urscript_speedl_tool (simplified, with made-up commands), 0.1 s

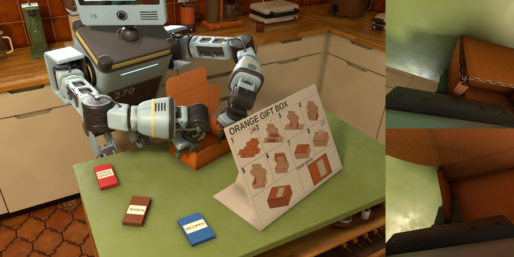R -62 735 1059, -31 88 36, 75 0 66, 9. L 100 742 1194, -29 90 33, -75 0 -66, 9. Base. Camera 762, -1 51 86, 100 2 0

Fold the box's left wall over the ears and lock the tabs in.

right: speedl(in_tool([0.000, 0.000, 0.000, 0.00, 0.00, 0.00]), a=5)
right: rq_move(254)
left: speedl(in_tool([0.000, 0.000, 0.000, 0.00, 0.00, 0.00]), a=5)
left: rq_move(245)
set_base([0.000, 0.000, 0.00])
